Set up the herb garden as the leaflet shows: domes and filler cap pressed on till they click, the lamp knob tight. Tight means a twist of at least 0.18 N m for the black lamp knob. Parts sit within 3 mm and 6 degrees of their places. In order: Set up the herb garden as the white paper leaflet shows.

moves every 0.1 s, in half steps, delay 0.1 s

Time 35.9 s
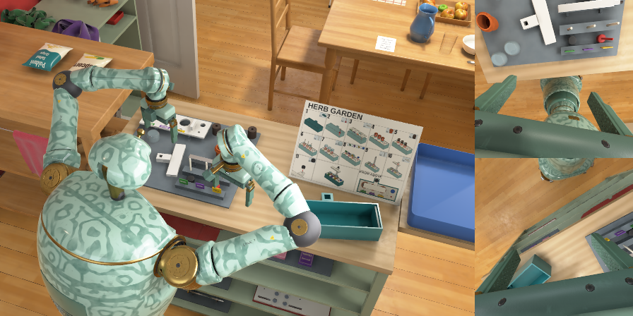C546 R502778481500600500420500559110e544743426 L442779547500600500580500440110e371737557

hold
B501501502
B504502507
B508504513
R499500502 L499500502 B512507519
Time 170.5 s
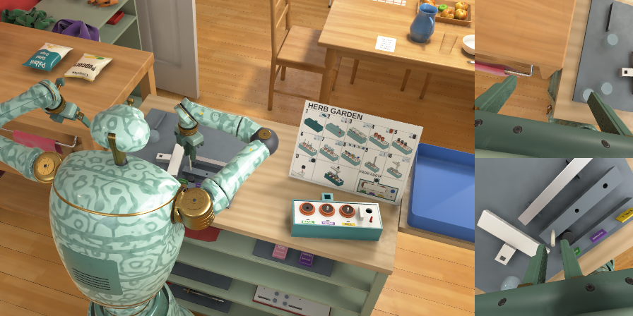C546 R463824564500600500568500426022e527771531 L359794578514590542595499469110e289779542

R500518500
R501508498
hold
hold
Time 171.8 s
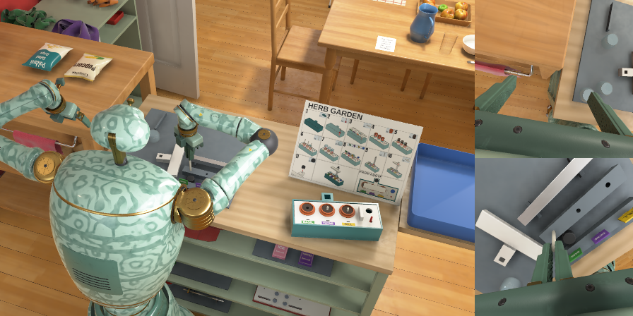C546 R462824564500600500568500426006e526771531 L359794578514590542595499469110e289779542

R576454460
R588470452
R593480450
R596486449
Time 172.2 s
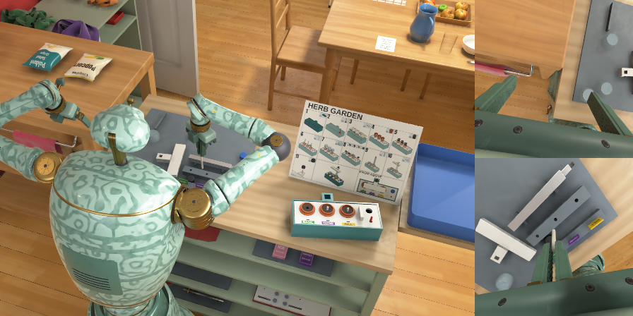C546 R477813557499600501567501426006e537766518 L359794578514590542595499469110e289779542

R596488449
R597488448498500499500
R597488448
R596488449
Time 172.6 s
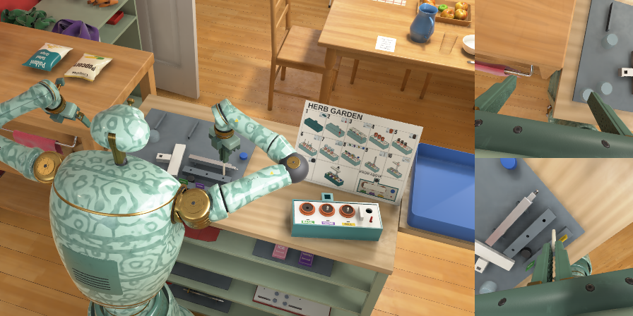C546 R497810546499600500568501426006e548767496 L359794578515590542595499469110e289779542

R596488449498500499500
R596488449
R598486450
R598486450
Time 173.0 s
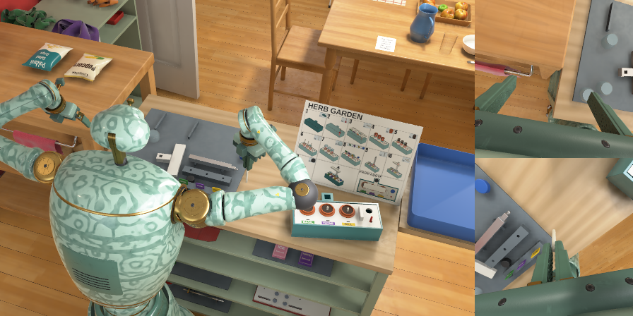C546 R518808535498600500568501426006e553772475 L359794578515590542595499469110e289779542

R596488449
R596488449498500499500
R581490458
R552494473
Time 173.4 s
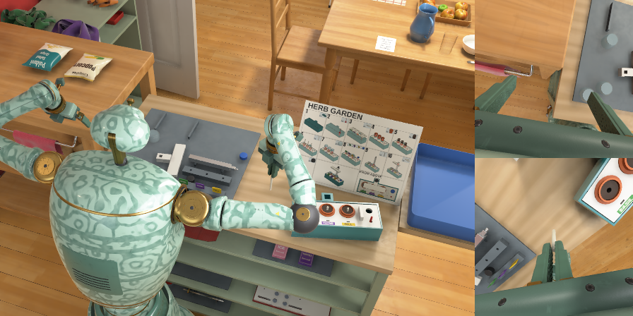C546 R539805524498600500568501426006e552779460 L359794578514590542595499469110e289779542

R532496484
R526496486
R526496486500500500500
R528496487
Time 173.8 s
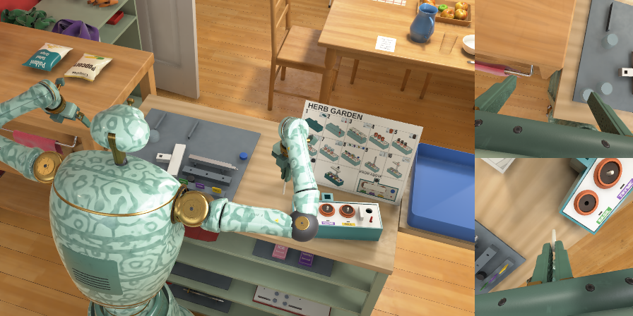C546 R548804520499600499568500426006e552781456 L359794578514590542595499469110e289779542

R527498488
R528498487
R538500480
R545502474
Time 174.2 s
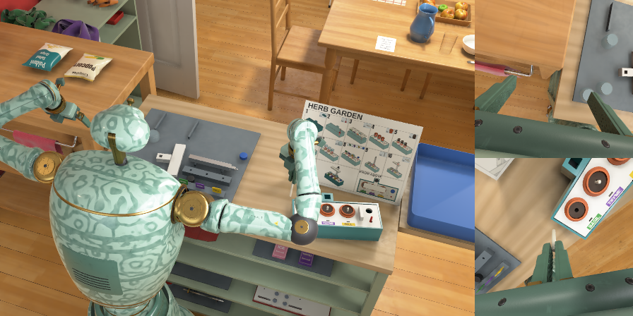C546 R554803517498600499568500426006e551782454 L359794578514590542595499469110e289779541

R547506473500500500500
R543510478
R532516484
R521520488e494500484 Le500502500
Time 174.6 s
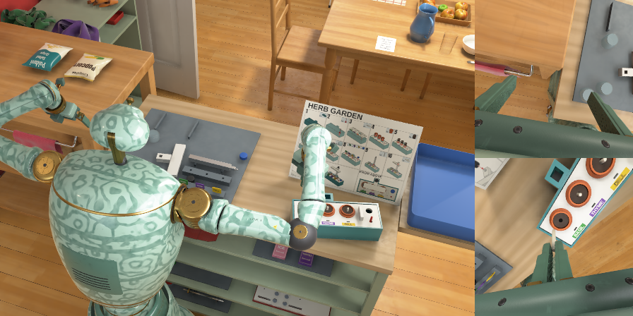C546 R563805511498600499568500426006e550783450 L359794578514590542595499469110e289778541

R514516493e494498489
R508510497e496500494
R503504497e495498496
Re498496495
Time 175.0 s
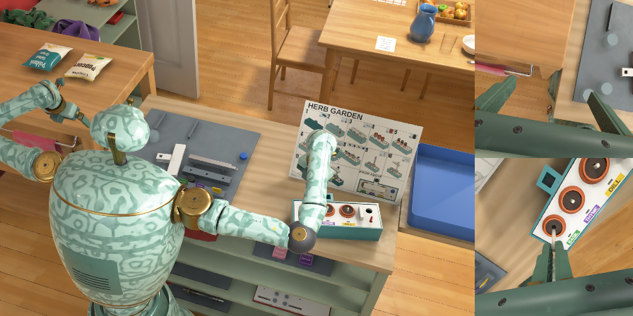C546 R567808510498600499568500426006e549783447 L359794578514590542595499469110e289779541

R501500498
hold
hold
hold
